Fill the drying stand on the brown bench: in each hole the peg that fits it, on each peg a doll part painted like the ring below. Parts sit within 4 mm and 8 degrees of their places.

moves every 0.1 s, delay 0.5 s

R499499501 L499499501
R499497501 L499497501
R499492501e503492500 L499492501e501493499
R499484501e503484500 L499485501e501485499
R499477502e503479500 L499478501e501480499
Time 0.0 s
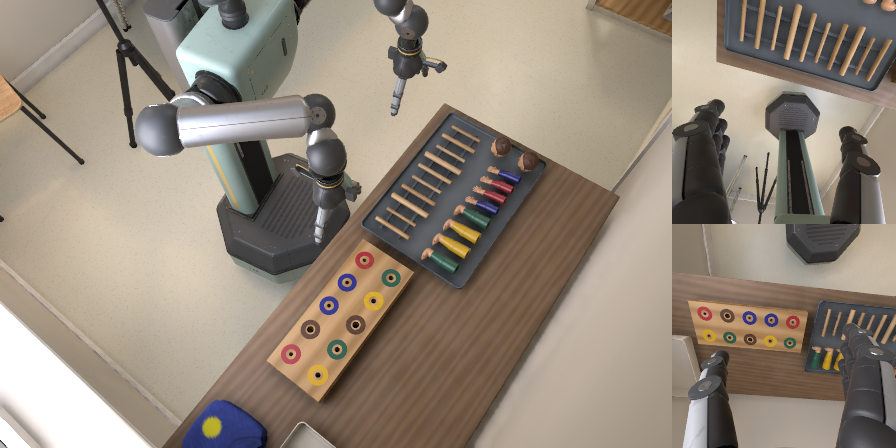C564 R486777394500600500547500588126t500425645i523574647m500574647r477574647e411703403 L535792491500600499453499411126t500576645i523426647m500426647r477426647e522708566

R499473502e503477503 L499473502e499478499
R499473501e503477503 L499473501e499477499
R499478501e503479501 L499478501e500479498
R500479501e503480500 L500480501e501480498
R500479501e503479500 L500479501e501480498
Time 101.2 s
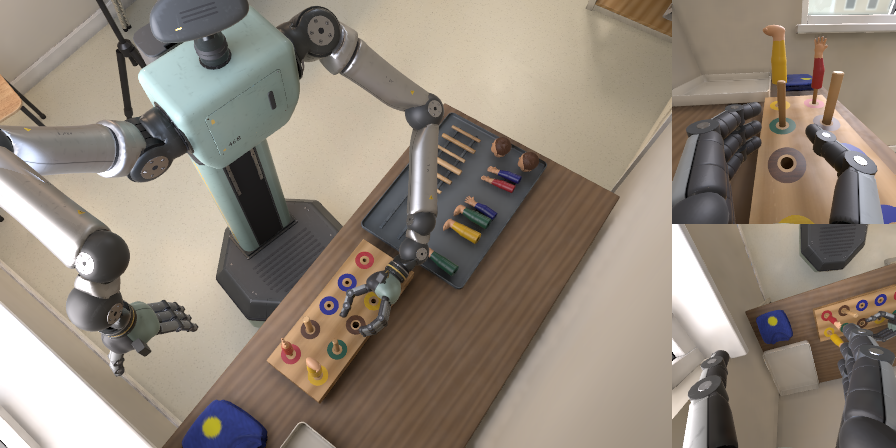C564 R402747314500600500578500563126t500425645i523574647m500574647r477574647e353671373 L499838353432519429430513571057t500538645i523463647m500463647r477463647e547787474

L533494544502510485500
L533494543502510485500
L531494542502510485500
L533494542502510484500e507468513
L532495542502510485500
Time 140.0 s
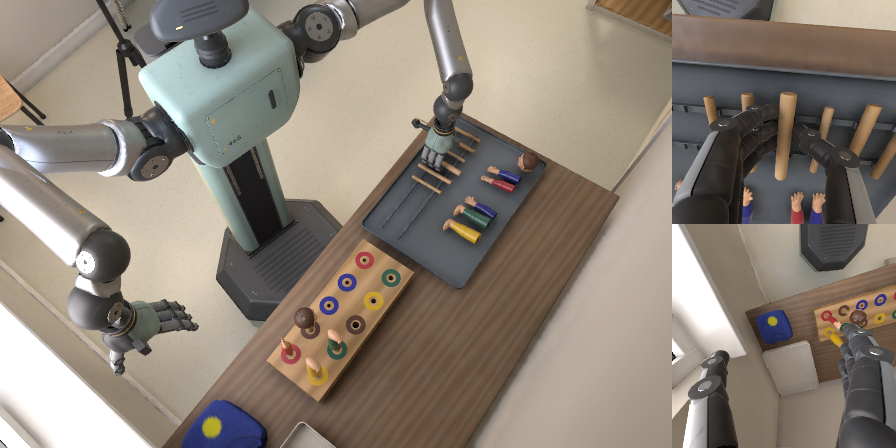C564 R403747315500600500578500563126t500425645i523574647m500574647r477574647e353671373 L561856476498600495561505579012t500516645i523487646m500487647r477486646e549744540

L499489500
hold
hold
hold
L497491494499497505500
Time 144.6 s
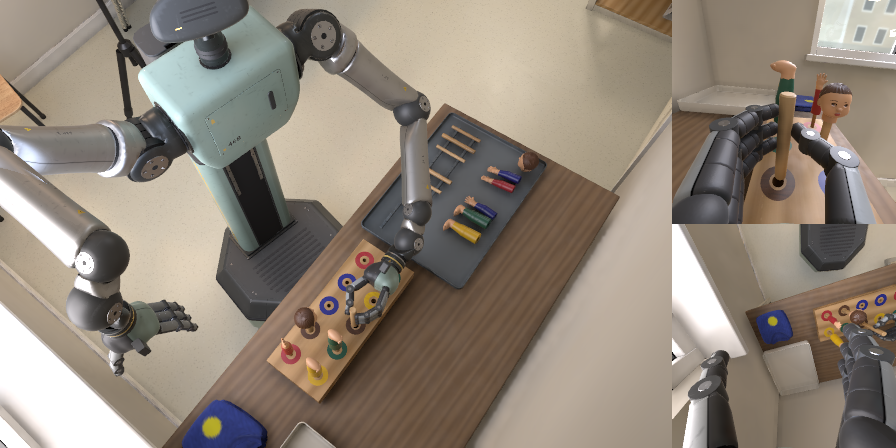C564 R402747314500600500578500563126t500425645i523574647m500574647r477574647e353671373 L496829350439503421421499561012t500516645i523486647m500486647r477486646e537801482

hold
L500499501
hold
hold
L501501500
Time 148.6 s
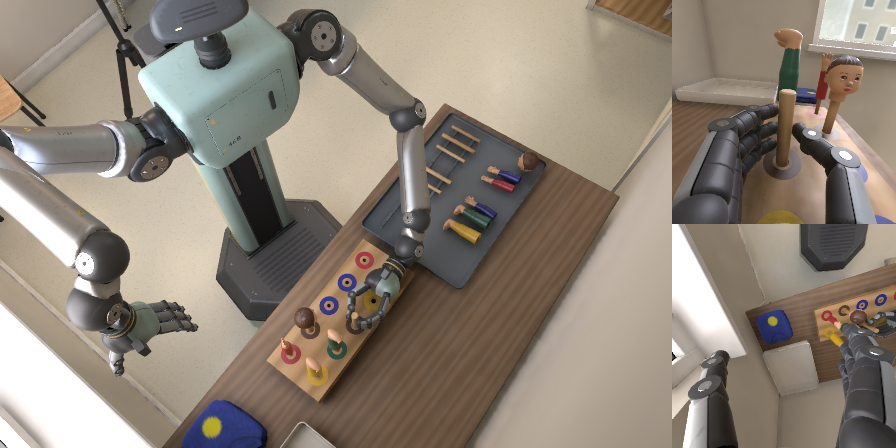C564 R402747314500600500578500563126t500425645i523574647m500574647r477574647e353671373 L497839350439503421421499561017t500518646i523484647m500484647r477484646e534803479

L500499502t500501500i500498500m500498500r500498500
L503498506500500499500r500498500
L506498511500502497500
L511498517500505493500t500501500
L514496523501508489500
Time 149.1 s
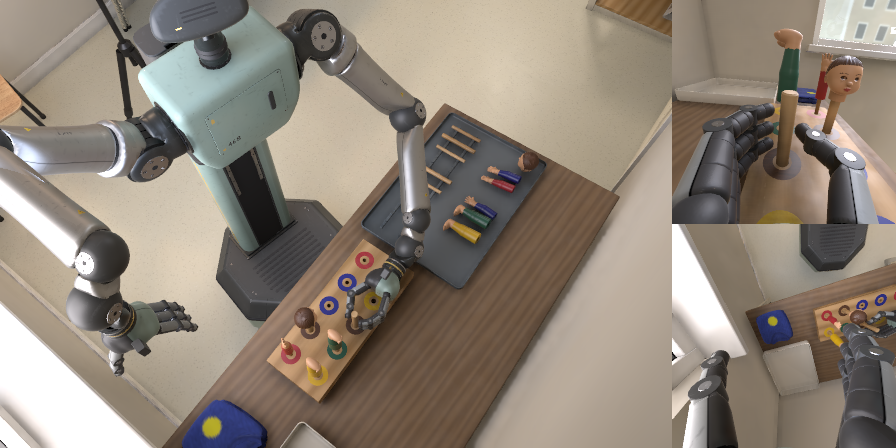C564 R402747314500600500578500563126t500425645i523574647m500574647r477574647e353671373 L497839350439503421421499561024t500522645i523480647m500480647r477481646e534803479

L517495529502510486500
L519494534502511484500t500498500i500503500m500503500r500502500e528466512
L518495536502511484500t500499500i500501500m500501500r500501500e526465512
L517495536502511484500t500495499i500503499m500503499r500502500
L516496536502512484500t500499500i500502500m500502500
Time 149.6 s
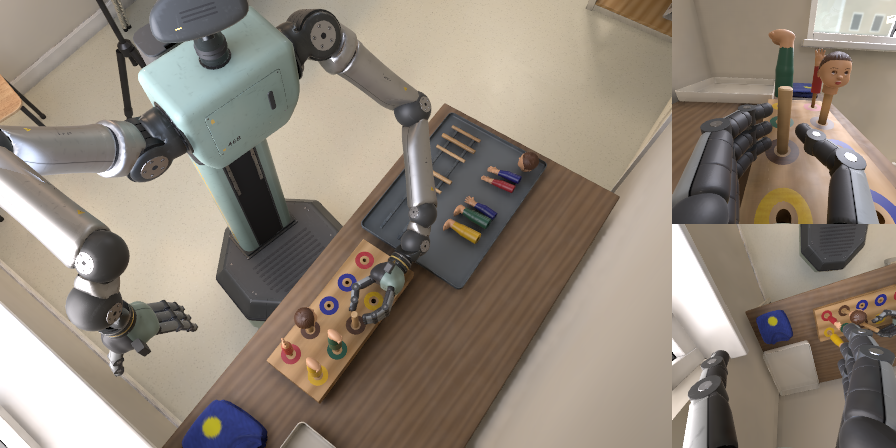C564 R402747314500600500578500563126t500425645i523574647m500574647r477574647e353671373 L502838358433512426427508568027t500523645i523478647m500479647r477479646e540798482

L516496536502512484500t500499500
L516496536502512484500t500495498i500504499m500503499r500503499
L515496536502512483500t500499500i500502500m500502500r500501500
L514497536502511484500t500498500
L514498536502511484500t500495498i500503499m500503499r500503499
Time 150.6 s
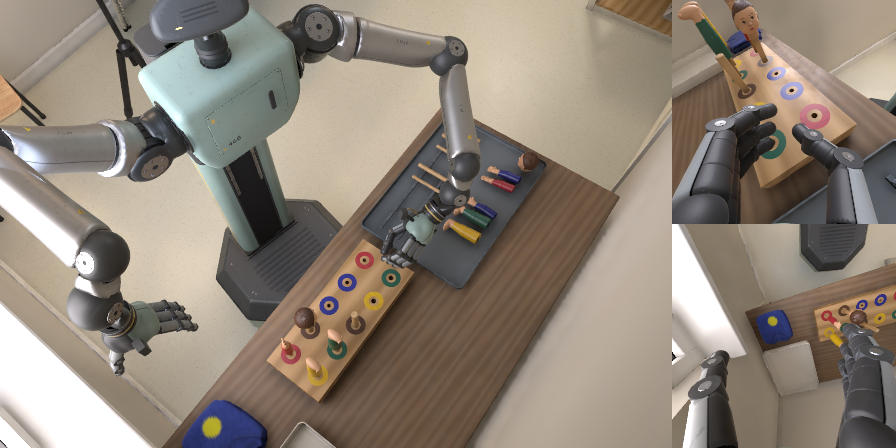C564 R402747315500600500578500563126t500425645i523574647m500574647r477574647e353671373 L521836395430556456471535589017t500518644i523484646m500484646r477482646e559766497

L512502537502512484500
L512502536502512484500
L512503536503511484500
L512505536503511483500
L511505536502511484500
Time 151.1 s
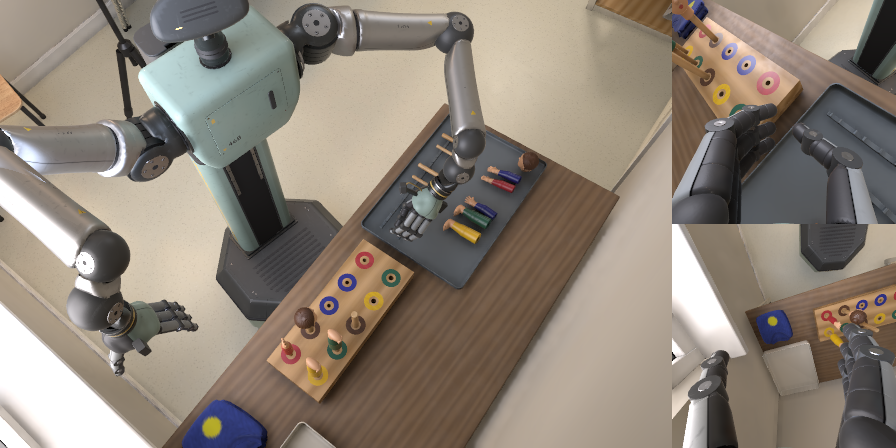C564 R402747315500600500578500563126t500425645i523574647m500574647r477574647e353671373 L530837416445579473505536593018t500519645i523483646m500483646r477483646e561755506

L511506536502511484500
L511507536502511484500
L511508535502511484500
L511510534502510484500
L509511530502509485500
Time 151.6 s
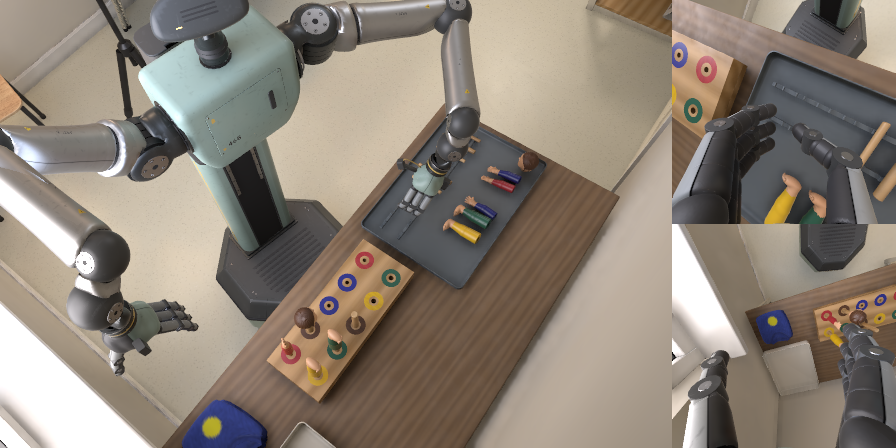C564 R402747315500600500578500563126t500425645i523574647m500574647r477574647e353671373 L538840436467593485534527590019t500519645i523483646m500483646r477483646e560749516

L507510525502508488500
L505509518502507491500
L504506512501505493500
L502504507
L500502503
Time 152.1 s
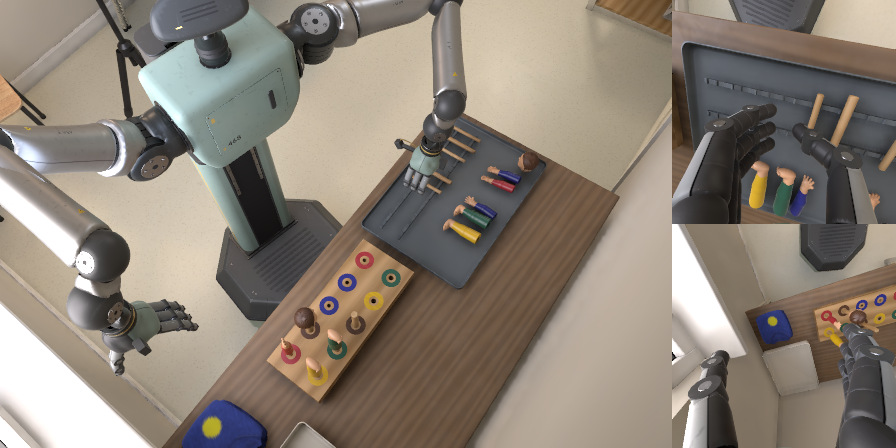C564 R402747315500600500578500563126t500425645i523574647m500574647r477574647e353671373 L545845454493599491556511582019t500519645i523483646m500483646r477483646e556747527

L500500501500500499500
hold
hold
hold
hold
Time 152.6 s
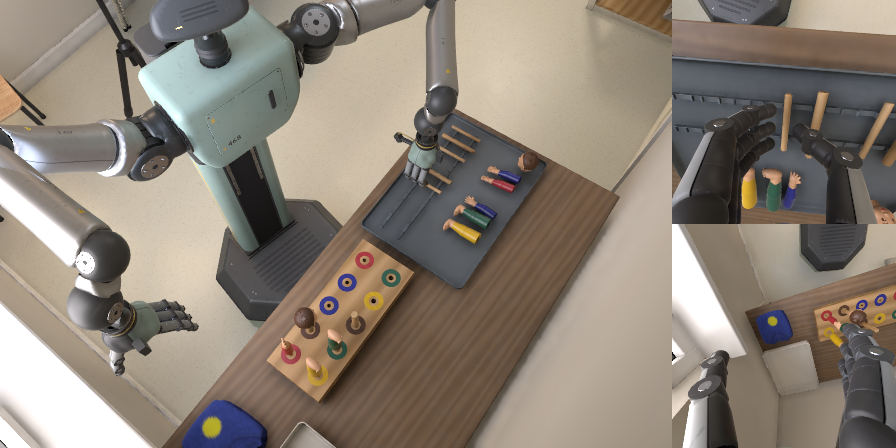C564 R403747315500600500578500563126t500425645i523574647m500574647r477574647e353671373 L547848458500600493562506578019t500519645i523483646m500483646r477483646e554747530

L498500500
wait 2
L499500500
L499507501
L499514501
L499517501
L499515501
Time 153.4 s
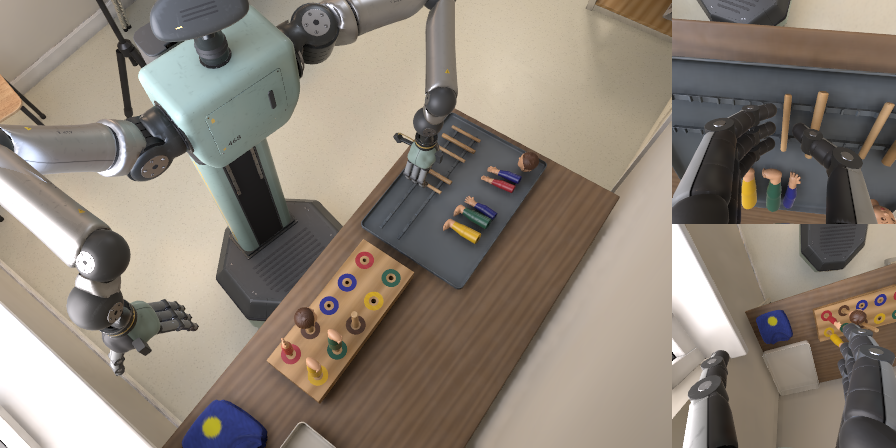C564 R402747315500600500578500563126t500425645i523574647m500574647r477574647e353671373 L547848458501600493562505578019t500519645i523483646m500483646r477483646e554747530

L499511501
L499507501
hold
hold
Lt500498500i500501500m500501500r500501500
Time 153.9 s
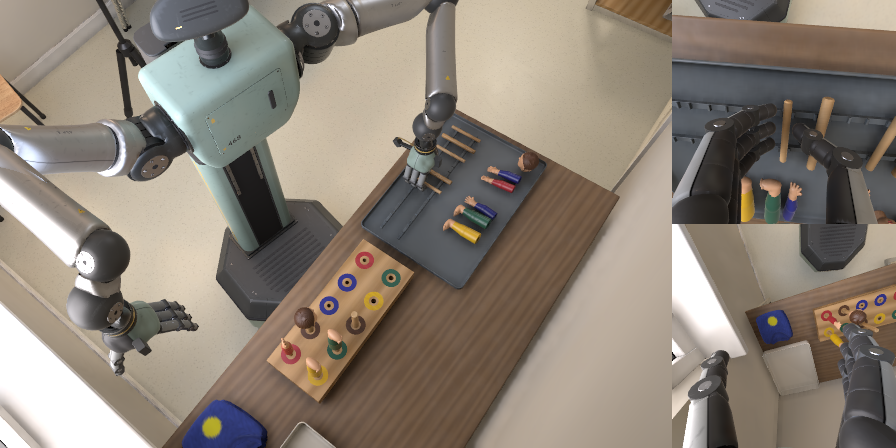C564 R403747315500600500578500563126t500425645i523574647m500574647r477574647e353671373 L547856458501600493562505578019t500519645i523483646m500483646r477483646e555749529

Lt500495500i500505500m500505500r500504500
hold
Lt500495500i500505500m500505500r500504500
Lt500495500i500505500m500505500r500504500
Lt500495500i500505500m500505500r500504500
Lt500499500i500505500m500505500r500504500
Li500505500m500501500r500505500
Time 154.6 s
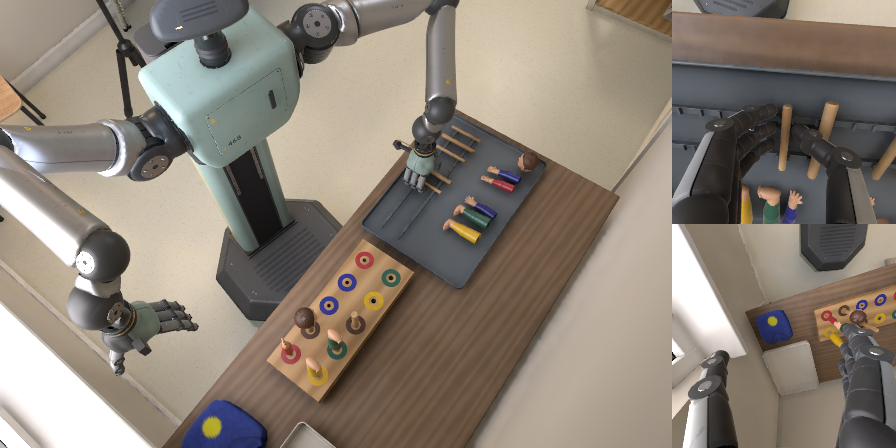C564 R403747315500600500578500563126t500425645i523574647m500574647r477574647e353671373 L547857459501600493562505578013t500517645i523486647m500486647r477485646e555750528

Lt500496498i500501499m500501499r500500499
Lt500491497i500502499m500503499r500501499
Lt500487495i500503498m500505498r500503498
Lt500486495i500505498m500506498
Lt500488495r500505498
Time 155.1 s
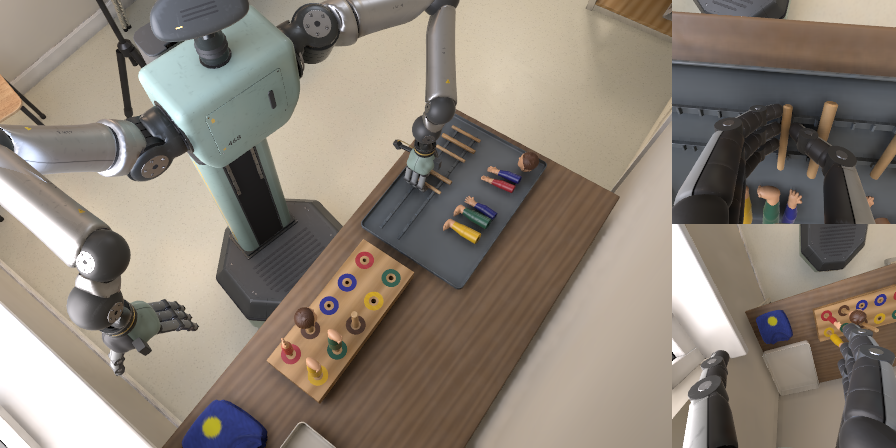C564 R402747315500600500578500563126t500425645i523574647m500574647r477574647e353671373 L547857458501600493562505578007t500515646i523491647m500490647r477489647e555750528

L499496500
L499492500i500506497
L499487500t500490496i500505498m500505498r500504499
L500485500t500492497i500504498
L500490501
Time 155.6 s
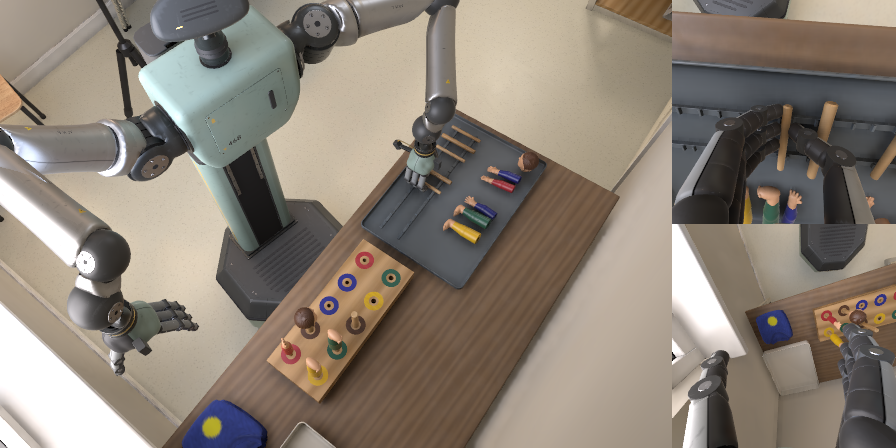C564 R403747315500600500578500563126t500425645i523574647m500574647r477574647e353671373 L547857459501600493562505578005t500513645i523491647m500490647r477489646e555750528

hold
hold
L500499500
L499498499500499501500
L496491495499497505500
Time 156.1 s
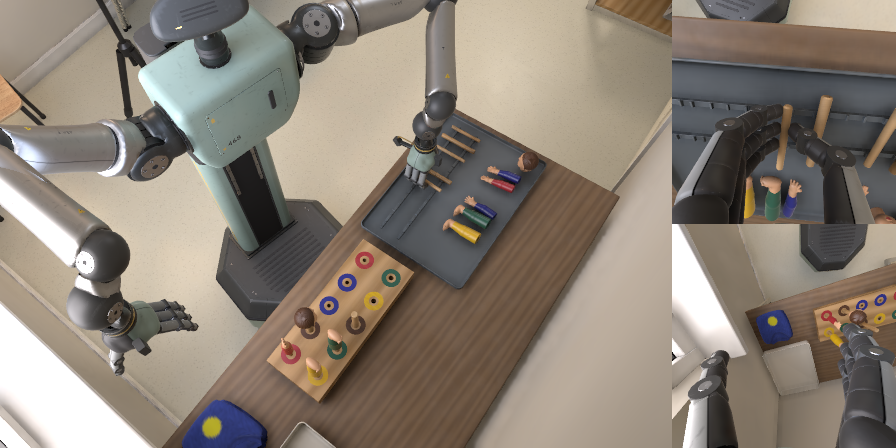C564 R402747315500600500578500563126t500425645i523574647m500574647r477574647e353671373 L547852459501600493562505578005t500513645i523491646m500490647r477489647e554748530

L493484490499494509500
L490479484499491512500e505496491
L486478478499490513500e507496487
L484480474499490514500
L482482473498490515500
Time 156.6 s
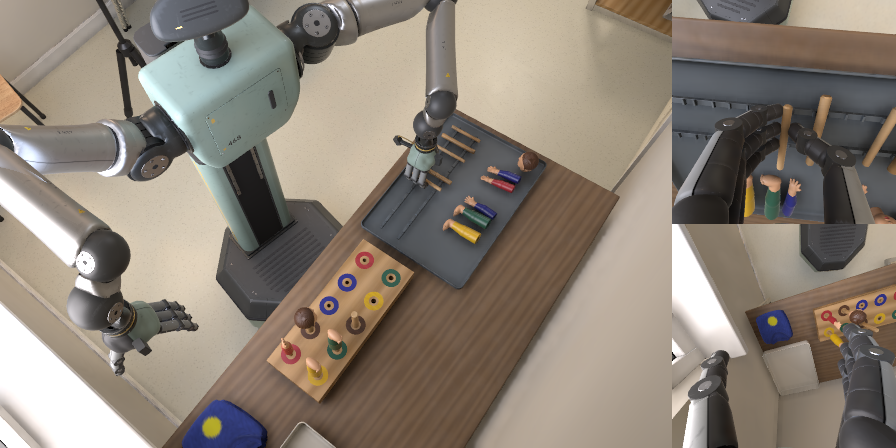C564 R403747315500600500578500563126t500425645i523574647m500574647r477574647e353671373 L546850458498600492560507580005t500513645i523491646m500490647r477489647e555748530

L481484472498489515500
L481487472498489515500
L480488470498489515500
L480490471498489515500
L479491470498489515500
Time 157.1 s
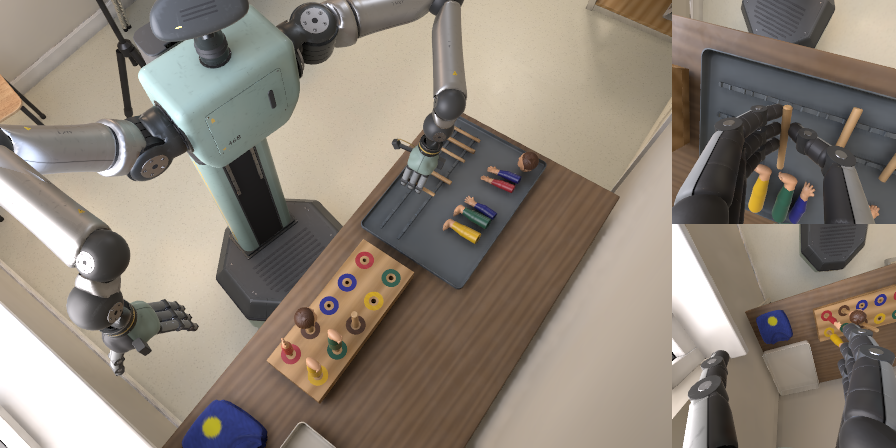C564 R403747314500600500578500563126t500425645i523574647m500574647r477574647e353671373 L538839445475596488541522589005t500513645i523491646m500490647r477489647e557747523

L480492471498490515500
L480492470498490515500e503506487
L480493470498489515500
L479493470498489515500
L479495471498489515500t500491496r500505497
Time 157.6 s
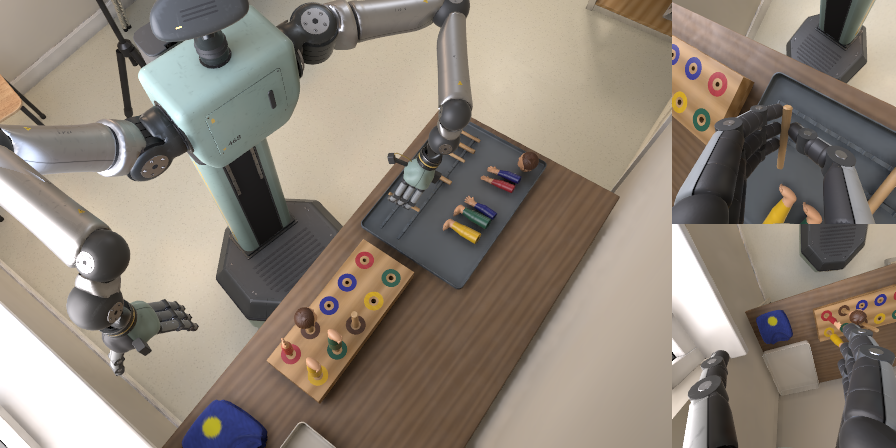C564 R402747315500600500578500563126t500425645i523574647m500574647r477574647e353671373 L526833429452585478513532594005t500513645i523491646m500490647r477489647e560750516

L479495470498489515500t500490495i500505498m500506497r500506497
L479496470498489515500t500489495
L479496469497489515500t500489496r500505498
L478497470497489515500i500506498
L478497470498489515500e496520489
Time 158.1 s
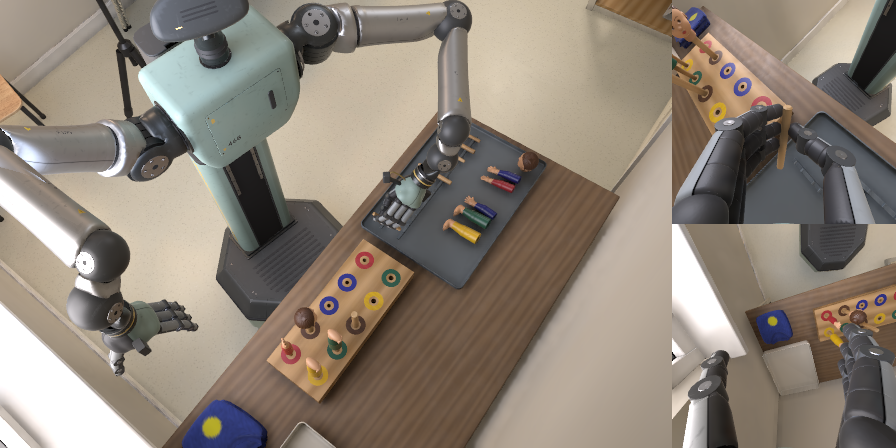C564 R402747315500600500578500563126t500425645i523574647m500574647r477574647e353671373 L514829412436568465485533593005t500513645i523491646m500490647r477489646e560755509

L478498470498489514500e495521489
L478499470498489514500e494522488
L478500470498488515500
L479501470498488515500
L478502470498489515500
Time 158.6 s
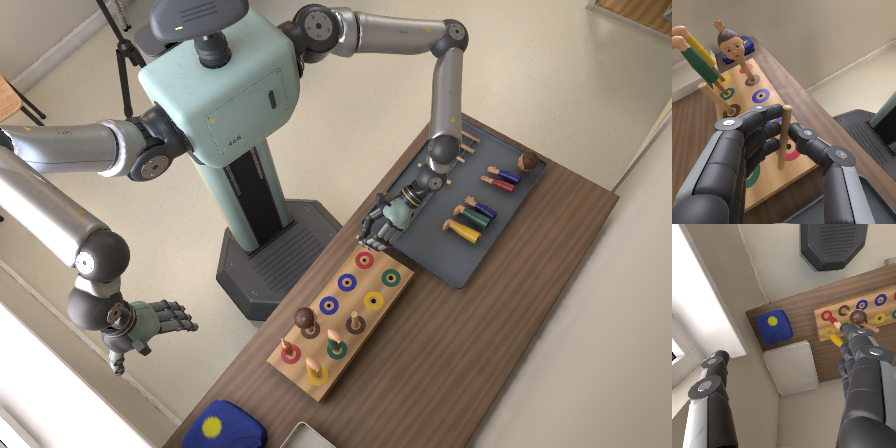C564 R402747315500600500578500563126t500425645i523574647m500574647r477574647e353671373 L502827395428548450458527587005t500513645i523491647m500490646r477490646e559765503

L478504470497489514500
L478505471498489514500
L480506475498489513500
L483507479498490512500
L488507486499493509500
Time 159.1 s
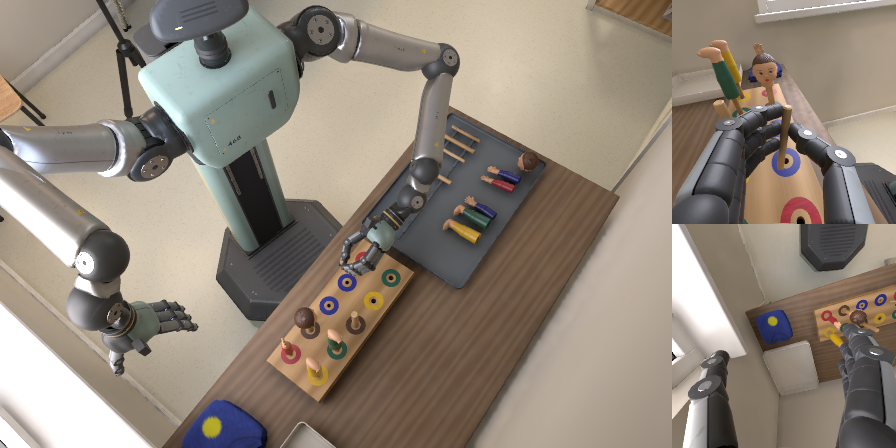C564 R402747315500600500578500563126t500425645i523574647m500574647r477574647e353671373 L489828376430524433434512574005t500513645i523491647m500490646r477490646e553780497

L493505492499495506500t500491496i500505498m500506498
L495502496t500492497m500505498r500504499
L497501498500499501500t500493497i500504498
Le501499496
L500500501
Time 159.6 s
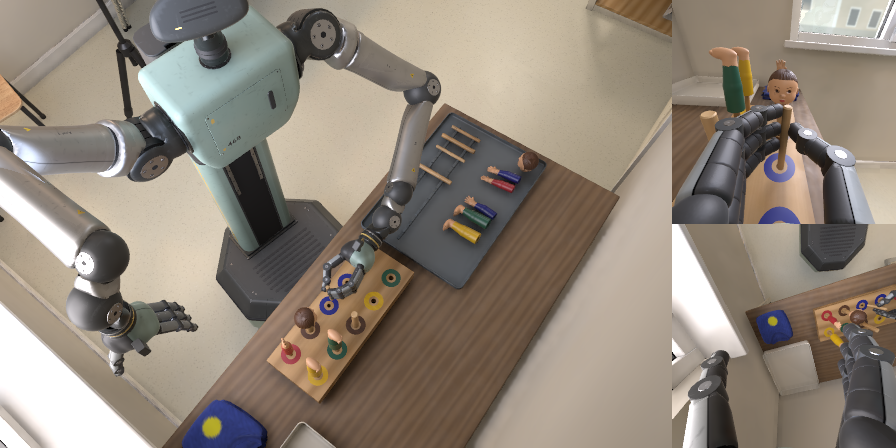C564 R402747314500600500578500563126t500425645i523574647m500574647r477574647e353671373 L480831365437509423422498563005t500513645i523491647m500490646r477490646e543795491

hold
hold
hold
hold
hold
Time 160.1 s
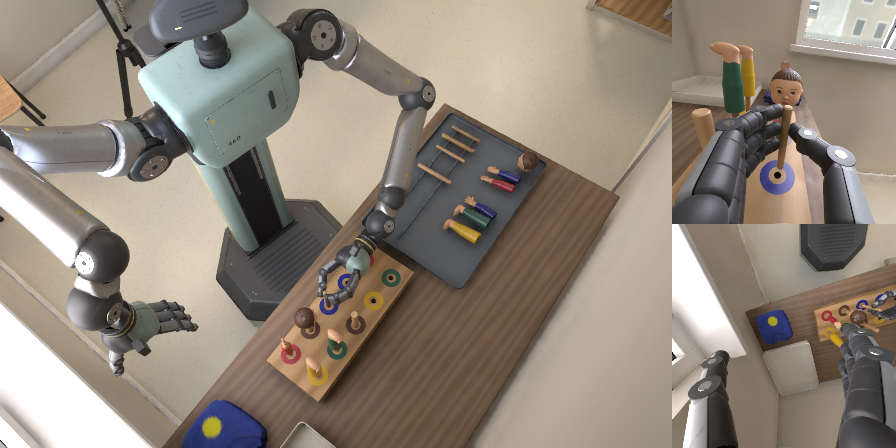C564 R402747314500600500578500563126t500425645i523574647m500574647r477574647e353671373 L479832363439507421421496561006t500513645i523491646m500490646r477490646e541797490

L501500502
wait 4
L502501502
L503503502
L503504502
L501504501
L500504501
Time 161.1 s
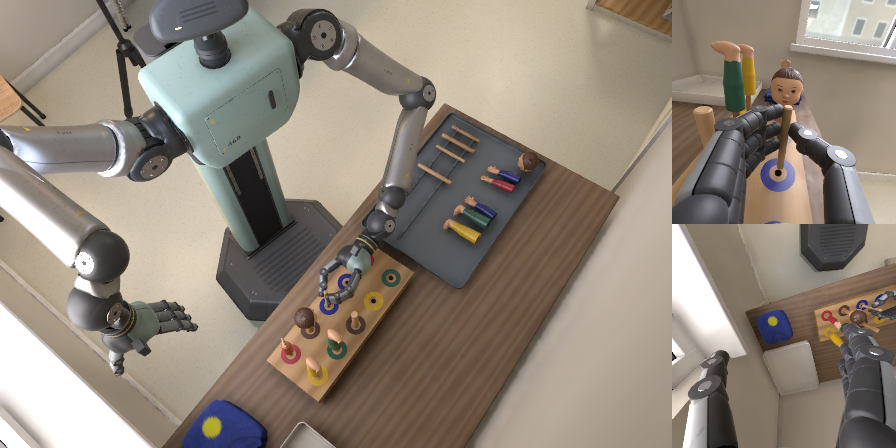C564 R402747314500600500578500563126t500425645i523574647m500574647r477574647e353671373 L479832364439507421421496561006t500513645i523491646m500490646r477490646e541797490

L499503501
hold
L500501501
hold
L500501501
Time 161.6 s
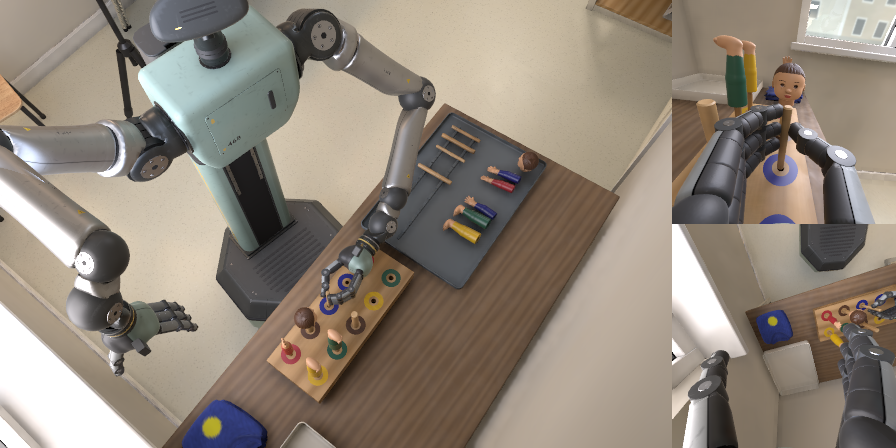C564 R402747314500600500578500563126t500425645i523574647m500574647r477574647e353671373 L480834364439507421421496561006t500513645i523491646m500490646r477490646e541798490

L500503501
L500504501
L500505501
L500505502
L500505502
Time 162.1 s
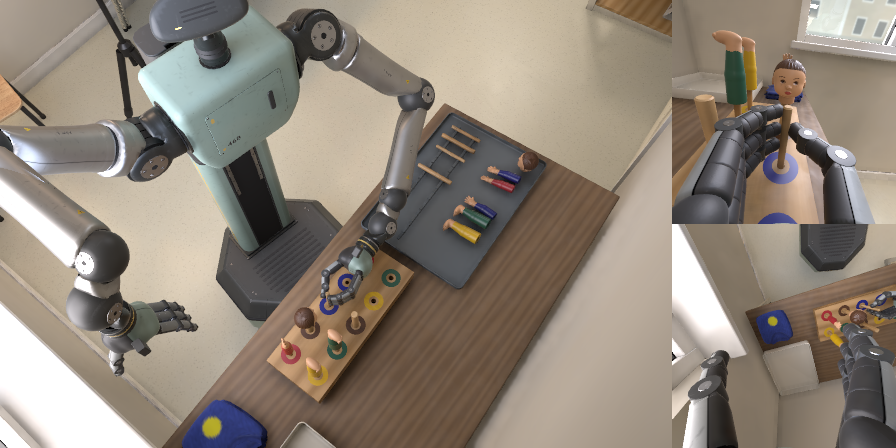C564 R402747314500600500578500563126t500425645i523574647m500574647r477574647e353671373 L480836364439507421421496561006t500513645i523491646m500490646r477490646e540798490

L500505501
L500505501
L500505501
L500505501
L500505501
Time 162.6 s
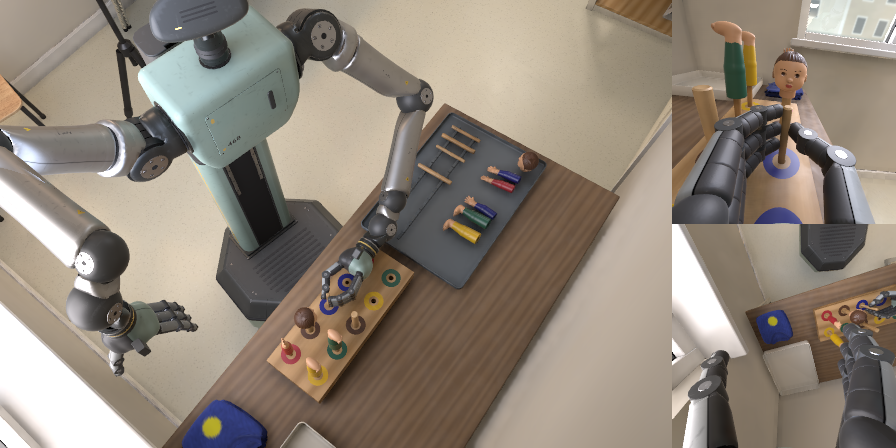C564 R402747314500600500578500563126t500425645i523574647m500574647r477574647e353671373 L480839364439507421421496561006t500513645i523491646m500490646r477490646e540799490

L500503501
hold
hold
Lt500495498i500502499m500503499r500503498
Lt500499500i500501500m500501500r500501500
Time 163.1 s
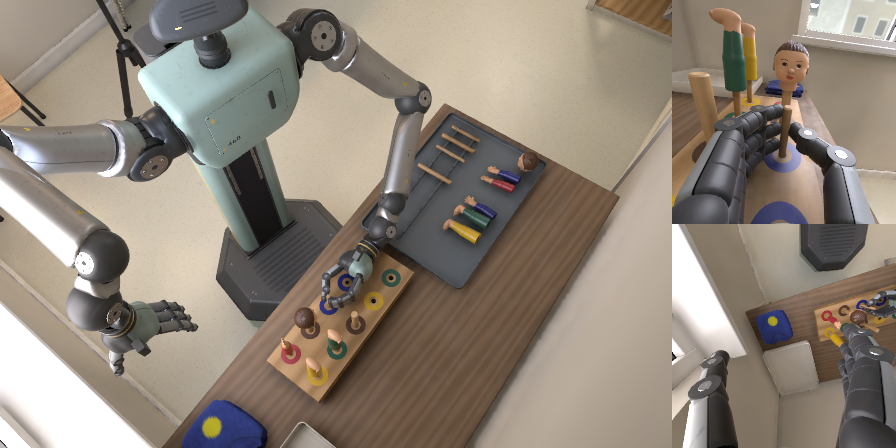C564 R402747314500600500578500563126t500425645i523574647m500574647r477574647e353671373 L480842364439507421421496561006t500513645i523491646m500490646r477490646e538800489

Lt500501500i500499500m500499500r500499500
hold
Lt500501500i500499500m500499500r500499500
Li500499500m500499500r500498500
Lt500504500i500496500m500496500r500496500
Li500496500m500496500r500496500
Li500496500m500496500
Lt500501499i500497500r500498500
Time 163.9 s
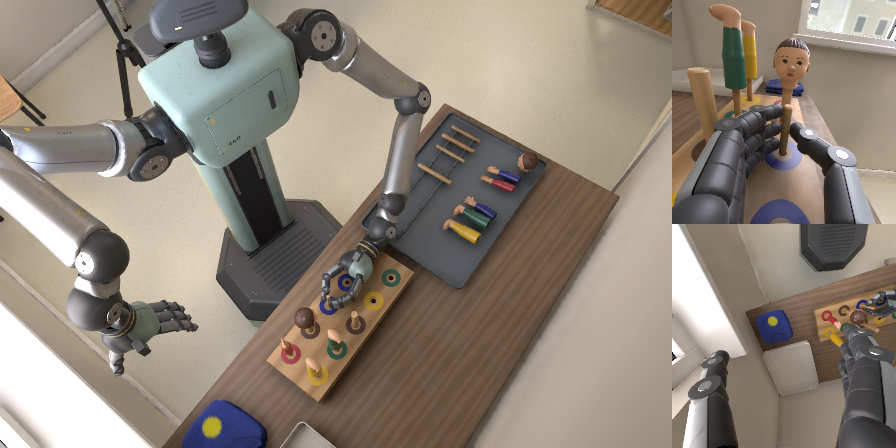C564 R402747314500600500578500563126t500425645i523574647m500574647r477574647e353671373 L480842364439507421421496561008t500515646i523490646m500489647r477489646e538800489

Lm500498500
hold
L501499503t500501500i500497500m500498500r500498500
L505499507t500505500i500494500m500495500r500494500
L511498514500502497500t500508500i500491500m500491500r500491500
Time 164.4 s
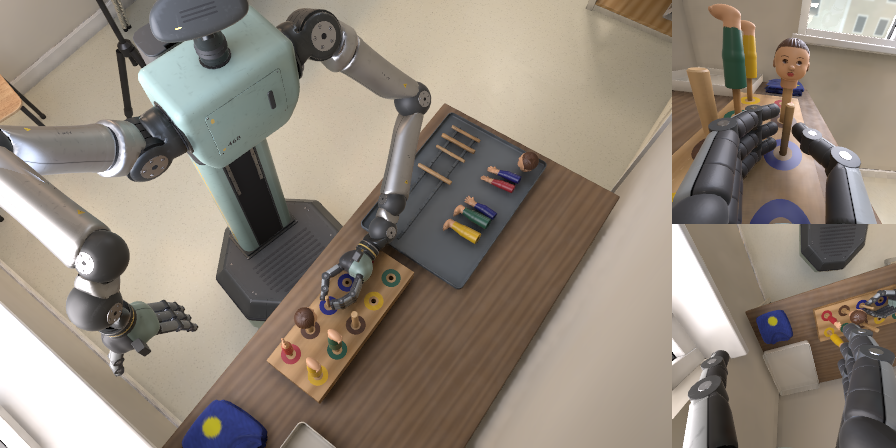C564 R402747314500600500578500563126t500425645i523574647m500574647r477574647e353671373 L480842364439507421421496561016t500519646i523485646m500485647r477484647e538800489

L518496521500505492500t500511500i500489500m500489500r500489500e519479510
L525494527501507488500t500512500i500488500m500488500r500488500
L533494532502509486500t500513500i500488500m500488500r500488500
L537493534502511485500t500513500i500488500m500488500r500488500
L540492534502511485500t500510500i500491500m500490500r500491500
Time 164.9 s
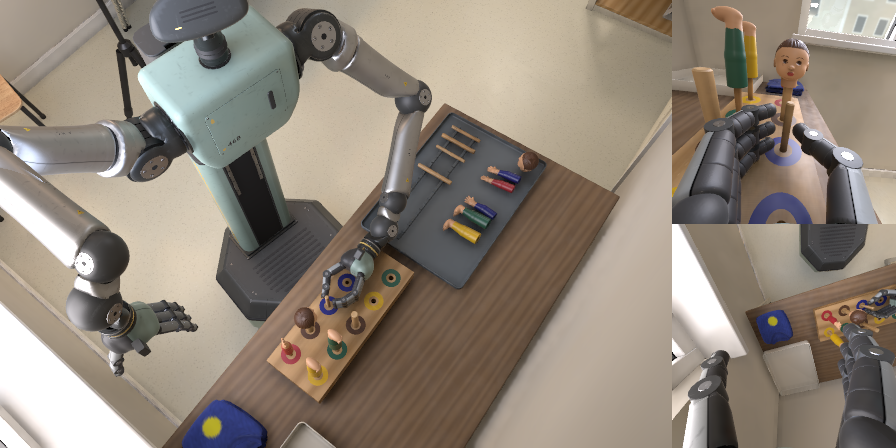C564 R402747314500600500578500563126t500425645i523574647m500574647r477574647e353671373 L483842367438508422421498562024t500522645i523480646m500480647r477480647e540799491

L541492534502511485500t500507500i500494500m500494500r500494500
L541493534502511484500e516462511
L541493534502511484500e514463509
L541493533502511484500
L542494532502510484500
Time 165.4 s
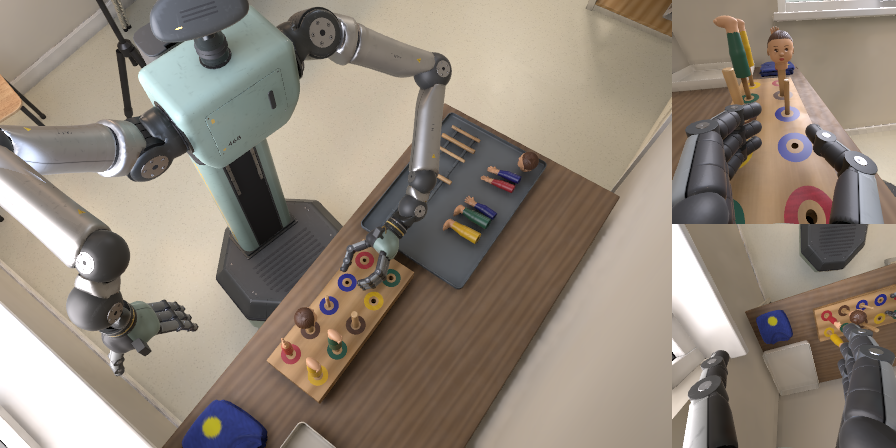C564 R402747315500600500578500563126t500425645i523574647m500574647r477574647e353671373 L503838384431529434436517575059t500539645i523462647m500462647r477462647e553780500

L542494532502511484500
L541494532502511484500
L542494531502511484500
L542495531503510484500
L542495530503510484500e504479497
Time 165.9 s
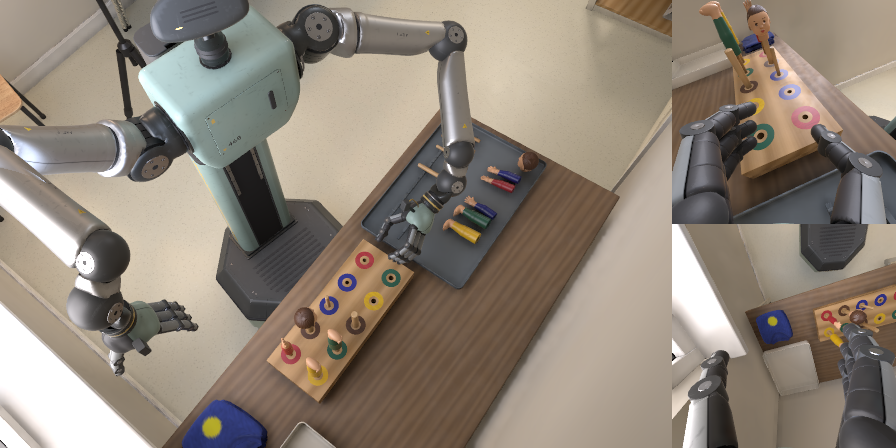C564 R402747315500600500578500563126t500425645i523574647m500574647r477574647e353671373 L525836400431549447456530584063t500541645i523460646m500460647r477460647e559762507

L543495531503511484500e504479495
L542496531502511484500
L542497531502511483500
L541497531503510484500
L542497531503510484500
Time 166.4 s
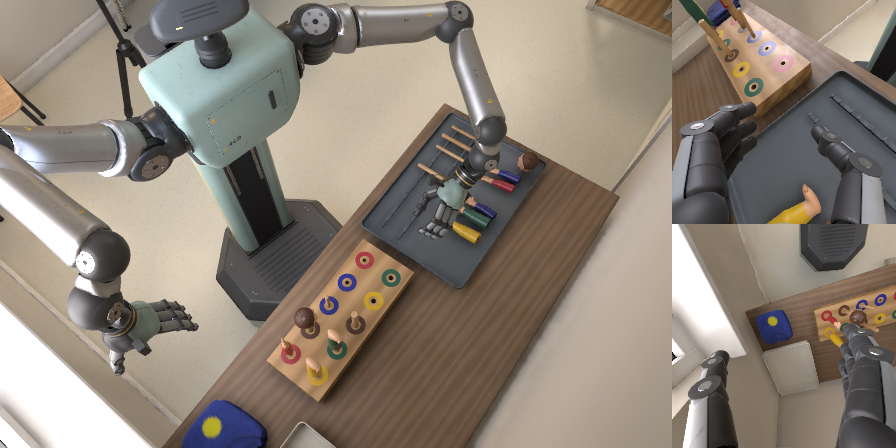C564 R403747315500600500578500563126t500425645i523574647m500574647r477574647e353671373 L549833417441570460483537591063t500541645i523460646m500460647r477460647e561750509

L542498531503511484500
L543498531502511483500
L542499530502510483500
L542500531502510483500e499491504
Re502500498 L541501531503510484500
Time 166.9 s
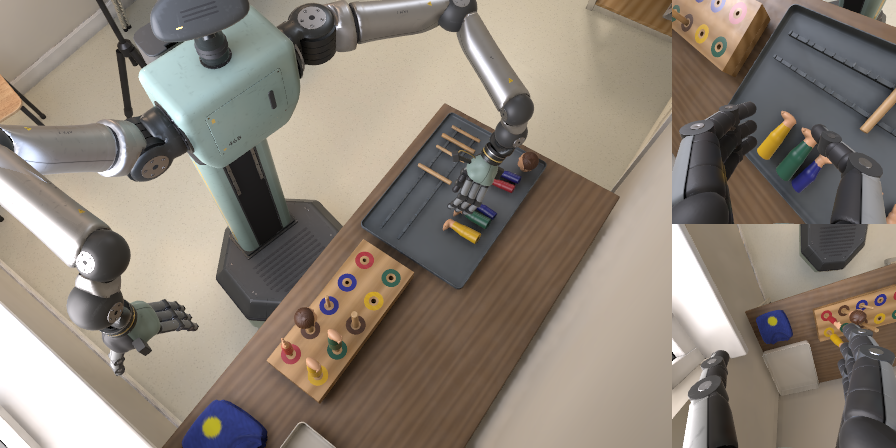C564 R403747315500600500578500563126t500425645i523574647m500574647r477574647e353671373 L572832433457586472511535593063t500541645i523460646m500460647r477460647e562743510

L541502530503510484500
L541504531502510483500
L539504529502510484500e498497508
L534507527502509486500e499498506
L529506522501508487500
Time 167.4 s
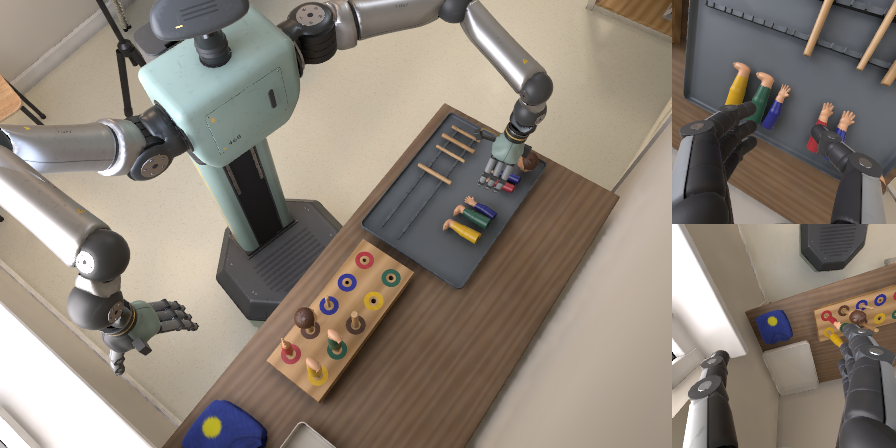C564 R403747315500600500578500563126t500425645i523574647m500574647r477574647e352671372 L597832449481596481538525589063t500541645i523460646m500460647r477460647e561739513

L520506516501505490500
L513505511501503493500
L507503506
L502501503500501498500
hold
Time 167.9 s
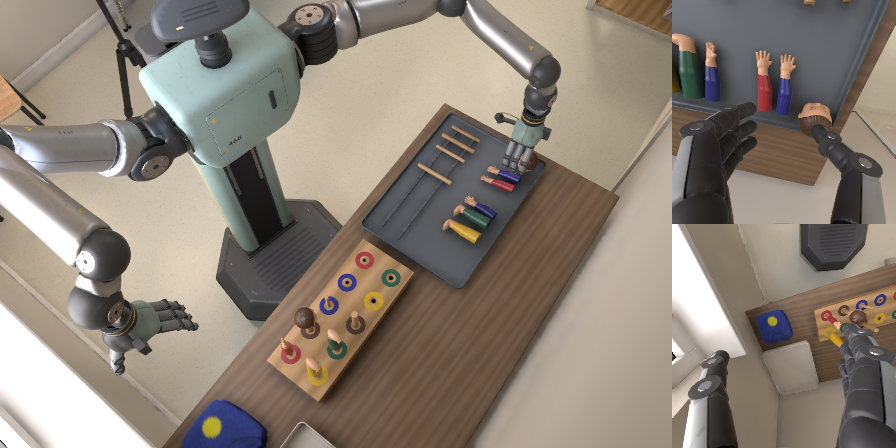C564 R403747315500600500578500563126t500425645i523574647m500574647r477574647e353671373 L618836463504599485559510580063t500541645i523460646m500460647r477460647e560739518

hold
hold
hold
hold
L498499499
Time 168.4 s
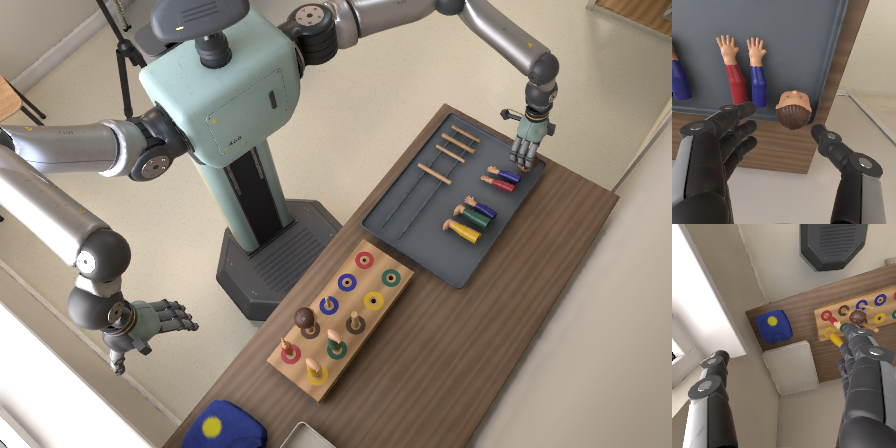C564 R403747315500600500578500563126t500425645i523574647m500574647r477574647e353671373 L623838467511598485562505578063t500541645i523460646m500460647r477460647e559740519

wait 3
L502504503
L504509506
L504512506
L503512503
L500513502
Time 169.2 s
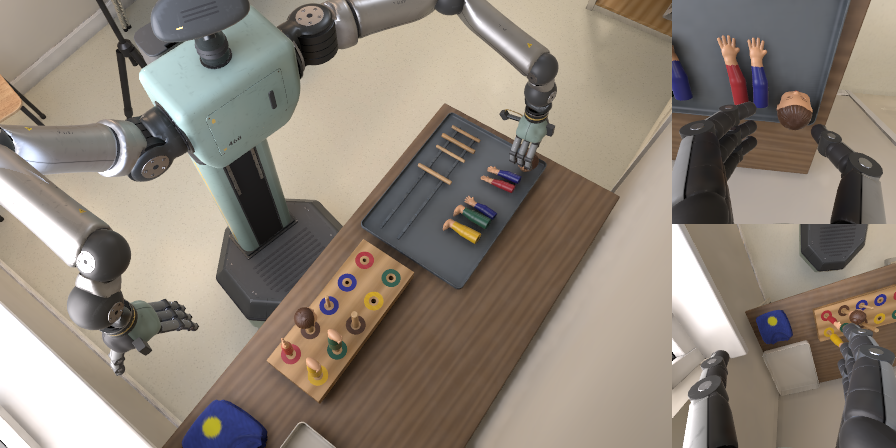C564 R403747315500600500578500563126t500425645i523574647m500574647r477574647e353671373 L622838466511598485562505578063t500541645i523460646m500460647r477460647e559740519

L499514501
L498513500
L499510500
L499506500
L499504500500500500500
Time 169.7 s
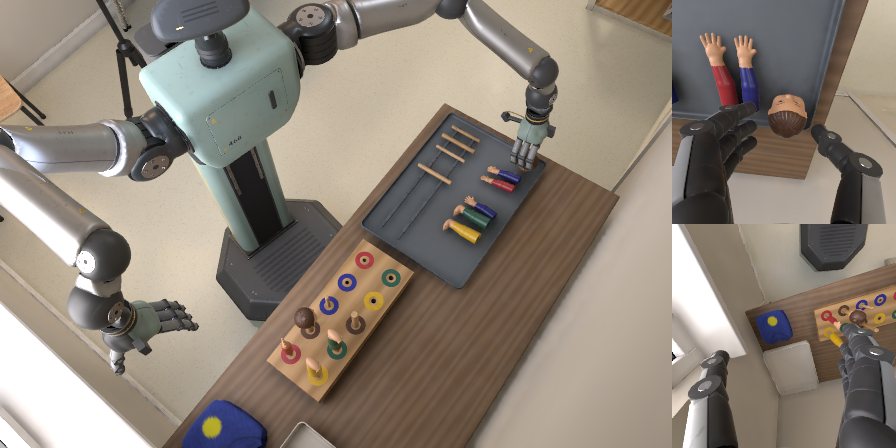C564 R403747315500600500578500563126t500425645i523574647m500574647r477574647e353671373 L625844468511598485562505578063t500541645i523460646m500460647r477460647e560742517

hold
hold
Lt500498500i500502500m500502500r500502500
Lt500495500i500505500m500505500r500505500
hold
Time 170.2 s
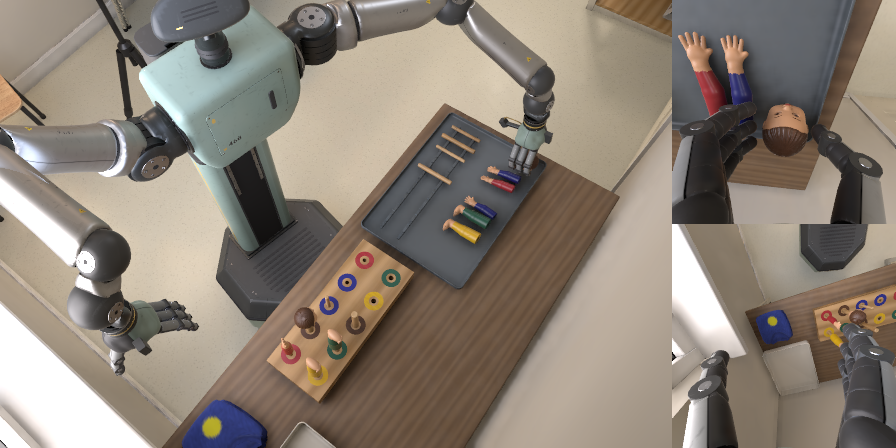C564 R403747315500600500578500563126t500425645i523574647m500574647r477574647e353671373 L625850468511598485562505578063t500541645i523460646m500460647r477460647e561744515

Lt500495500i500505500m500505500r500505500
Lt500495500i500505500m500505500r500505500
Lt500495500i500505500m500505500r500505500
Lt500499500i500505500m500501500r500505500
Li500505500r500505500
Li500505500r500505500
